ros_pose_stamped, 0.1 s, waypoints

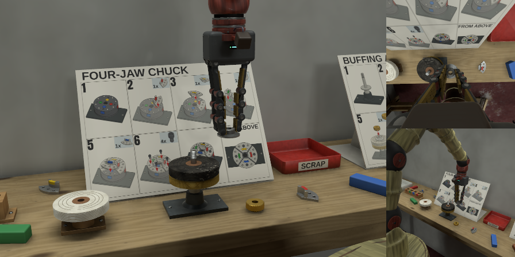R 579 -160 169, 0 1 -100, -30 -96 -1, 24. Camera -79 350 381, 81 -52 -26, -55 -84 -3
pose: {position: {x: 0.5792, y: -0.1602, z: 0.1686}, orientation: {x: -0.989, y: 0.149, z: 0.002, w: 0.005}}
gripper: {position: 0.0239}

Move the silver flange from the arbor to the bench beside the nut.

pose: {position: {x: 0.5711, y: -0.1908, z: 0.0986}, orientation: {x: -0.989, y: 0.147, z: 0.002, w: 0.000}}
gripper: {position: 0.0137}
